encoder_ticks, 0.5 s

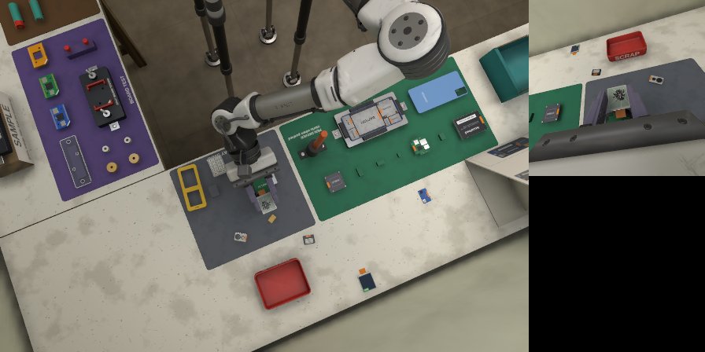R joints -10 109 120 126 141 86 -129, 695 -258 915, 83 0 -56, -1 -100 -2, 35. Torso joints 663. Base. Camera 736 -293 1731, -12 7 -99, 41 91 1
1933,3293,3408,3487,3654,3023,585,35,663,0,0,2048

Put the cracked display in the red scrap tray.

1953,3264,3424,3234,3643,2849,727,33,663,0,0,2048
